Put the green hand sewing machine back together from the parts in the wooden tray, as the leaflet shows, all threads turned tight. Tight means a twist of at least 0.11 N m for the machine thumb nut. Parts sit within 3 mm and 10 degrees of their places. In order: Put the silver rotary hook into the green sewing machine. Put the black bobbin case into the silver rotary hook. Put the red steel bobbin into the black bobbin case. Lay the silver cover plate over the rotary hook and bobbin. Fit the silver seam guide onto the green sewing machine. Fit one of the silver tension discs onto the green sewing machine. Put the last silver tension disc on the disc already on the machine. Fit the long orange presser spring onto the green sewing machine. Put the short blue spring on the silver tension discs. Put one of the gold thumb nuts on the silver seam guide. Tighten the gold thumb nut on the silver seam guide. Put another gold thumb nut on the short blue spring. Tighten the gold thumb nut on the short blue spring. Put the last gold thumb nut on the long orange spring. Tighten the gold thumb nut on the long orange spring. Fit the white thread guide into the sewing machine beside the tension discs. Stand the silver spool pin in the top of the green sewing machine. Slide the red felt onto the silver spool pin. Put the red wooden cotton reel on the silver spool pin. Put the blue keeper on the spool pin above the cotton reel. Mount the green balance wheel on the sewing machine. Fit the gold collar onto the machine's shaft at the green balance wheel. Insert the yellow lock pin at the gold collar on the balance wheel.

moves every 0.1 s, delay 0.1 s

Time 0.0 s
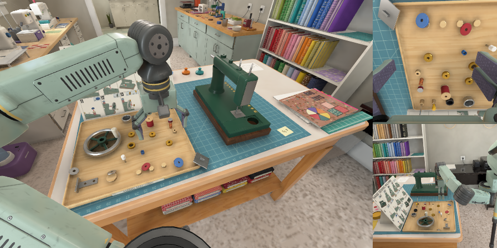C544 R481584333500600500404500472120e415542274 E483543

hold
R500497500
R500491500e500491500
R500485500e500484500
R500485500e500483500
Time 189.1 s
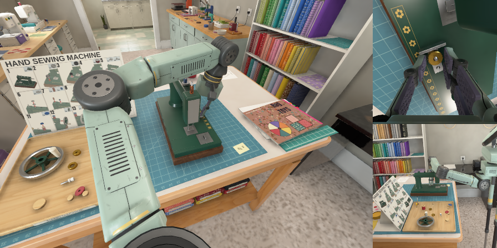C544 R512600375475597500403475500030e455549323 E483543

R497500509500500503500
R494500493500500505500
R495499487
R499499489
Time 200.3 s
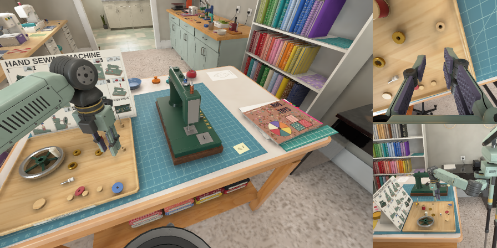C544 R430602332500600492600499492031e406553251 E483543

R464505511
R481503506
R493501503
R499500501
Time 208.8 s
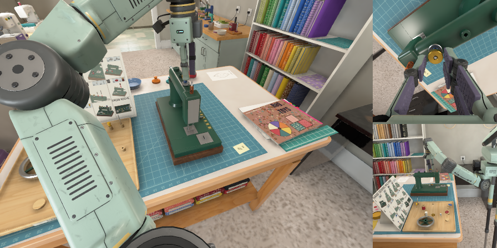C544 R500554368507600499524499597029e444530304 E483543

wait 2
R498502501501500504500
R496504502501500507500
R497503501501500505500
hold
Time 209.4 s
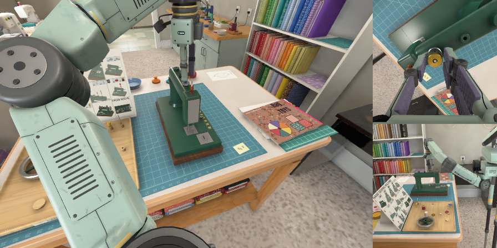C544 R499555368501600500524500597029e445529304 E483543

hold
hold
R488500501
R480500501
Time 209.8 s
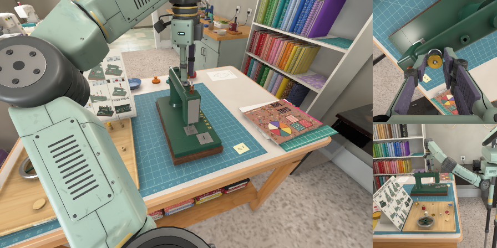C544 R497555368500600500524500597029e444529304 E483543

R495500498
R515500494
R527499492499500501500
R526499493e511503511
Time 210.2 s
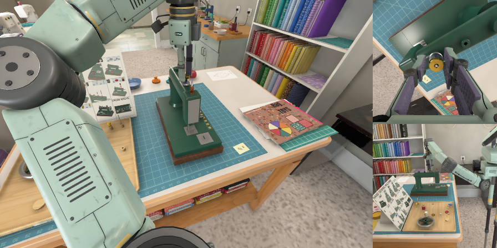C544 R500555367500600501523499597030e446528304 E483543

R513499499e506511514
R497500506e501509509
R483500509e496506501
R475500507
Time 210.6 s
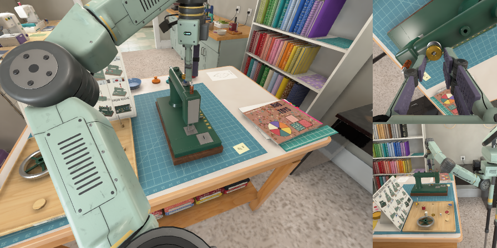C544 R500555369500600500524500597030e446532307 E483543

R476500503
R486500497
R504500493
R519500493
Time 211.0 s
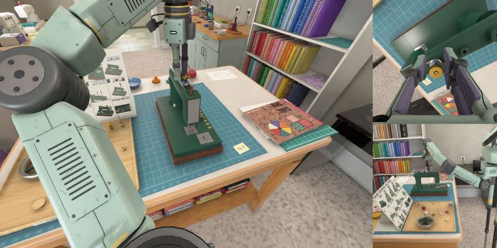C544 R495555369500600500523500597030e443532305 E483543

R527500492
R526499493
R513499500
R498499506
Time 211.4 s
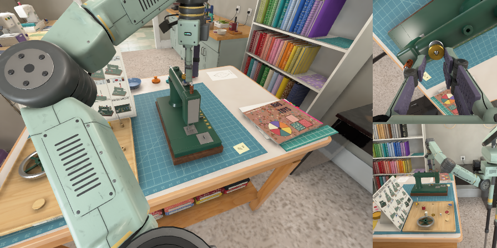C544 R504555367500600500524500597029e447531307 E483543

R482500509
R474501507
R476501503
R486500497
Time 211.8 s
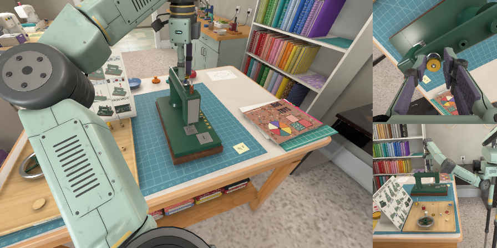C544 R495555370500600500524500597029e444532306 E483543

R504500494
R519500493
R527499492
R526499493
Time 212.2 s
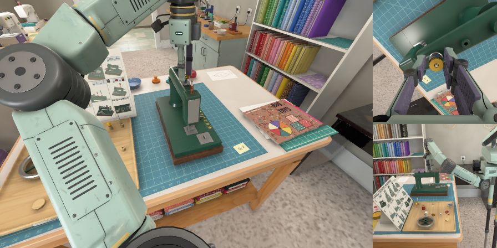C544 R500555367500600500523500597030e445531305 E483543

R514499499
R498499506e502504505
R482500509
R475501507
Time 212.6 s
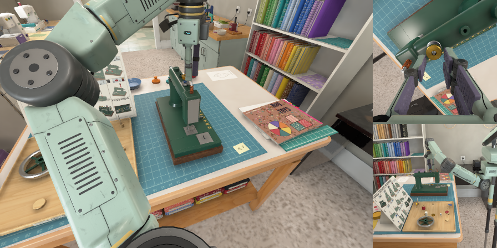C544 R500555369500600500524500597030e446532307 E483543

R476501503
R485500497
R503500494
R519500493
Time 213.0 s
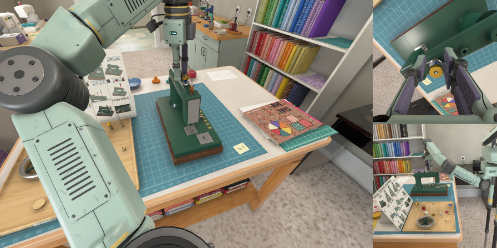C544 R495555369500600500523500597030e443532305 E483543

R527499492
R526499493
R513499499
R499499506
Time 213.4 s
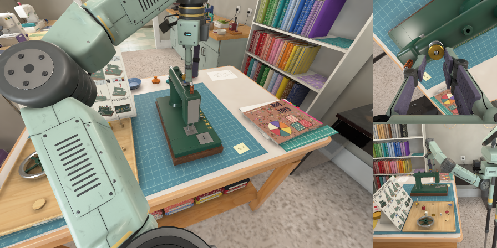C544 R504555367500600500524500597029e447531307 E483543

R483500509
R474501507
R476501503
R486500497
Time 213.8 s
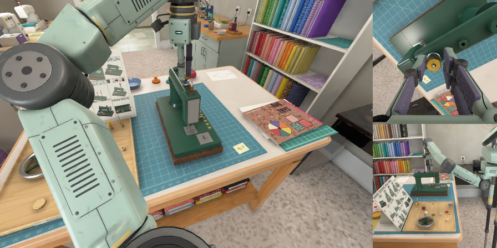C544 R495555370500600500524500597029e444532305 E483543

R504500494
R519500493
R527500492
R526499493
